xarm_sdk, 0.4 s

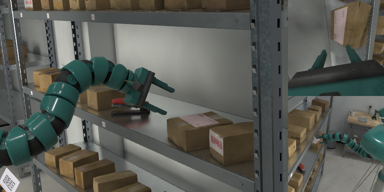R 658 272 125, 72 44 -54, -29 -51 -81, 63. Camera 935 -1114 469, -24 95 -22, 97 22 -8
arm.set_servo_cartesian([657.7, 272.2, 125.1, -123.5, -13.6, -49.5])
arm.set_gripper_position(486)

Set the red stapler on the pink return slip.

arm.set_servo_cartesian([608.9, 336.4, 124.7, -127.0, -27.5, -38.1])
arm.set_gripper_position(726)
